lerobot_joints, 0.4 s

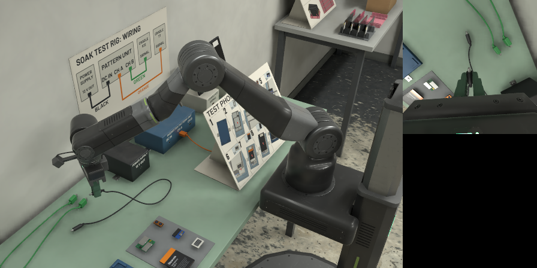R joints -44 59 55 0 65 -15, 574 414 129, 0 1 -100, 86 -50 0, 11. Torso joints 505. Base. Camera -215 1075 1074, 43 -68 -60, -85 -53 -1
{"j1.pos": -44.4, "j2.pos": 59.4, "j3.pos": 54.8, "j4.pos": 0.1, "j5.pos": 65.4, "j6.pos": -15.4, "grip.pos": 10, "t1.pos": 504.7, "forward.pos": 0.0, "left.pos": 0.0, "turn_left.pos": 0.0}

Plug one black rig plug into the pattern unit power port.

{"j1.pos": -37.4, "j2.pos": 49.6, "j3.pos": 69.6, "j4.pos": 0.1, "j5.pos": 60.6, "j6.pos": -5.0, "grip.pos": 0, "t1.pos": 504.6, "forward.pos": -0.2, "left.pos": 0.0, "turn_left.pos": 0.0}
